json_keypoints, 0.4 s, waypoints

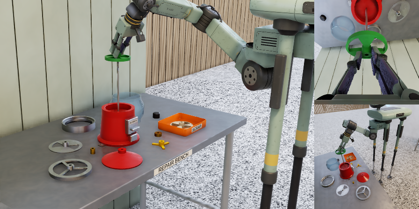R 714 230 364, 56 -9 -82, 16 99 0, 22. Base. Camera -368 1381 645, 58 -76 -30, -79 -62 2
{"arm": {"points": [645.9, 240.6, 462.0, 710.2, 208.9, 363.5, 717.0, 250.8, 363.6]}, "base": [0.0, 0.0, 0.000]}

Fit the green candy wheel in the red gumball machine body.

{"arm": {"points": [645.9, 240.6, 455.4, 711.9, 219.5, 356.9, 715.3, 240.2, 357.0]}, "base": [-0.1, 0.0, 0.000]}
